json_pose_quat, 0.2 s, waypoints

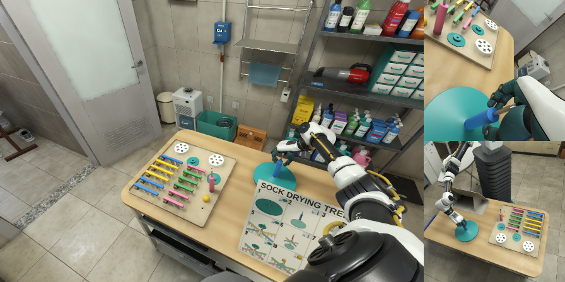R 404 -612 137, 0 0 -100, 92 38 0, 27, tips 15 26 124, 24 68 125, 7 68 125, -10 40 65, -21 39 59. Base. Head -30 42. Camera 63 -49 790, 64 -37 -67, -50 -87 0
{"arm": {"position": [0.404, -0.612, 0.137], "rotation": [0.000, -0.556, -0.831, 0.000], "gripper": 0.027, "thumb": [0.015, 0.026, 0.124], "index": [0.024, 0.068, 0.125], "middle": [0.007, 0.068, 0.125], "ring": [-0.010, 0.040, 0.065], "little": [-0.021, 0.039, 0.059]}, "base": [0.000, 0.000, 0.000], "head": [-0.524, 0.731]}

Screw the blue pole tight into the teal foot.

{"arm": {"position": [0.405, -0.612, 0.136], "rotation": [0.001, -0.470, -0.883, 0.000], "thumb": [0.014, 0.027, 0.124]}}
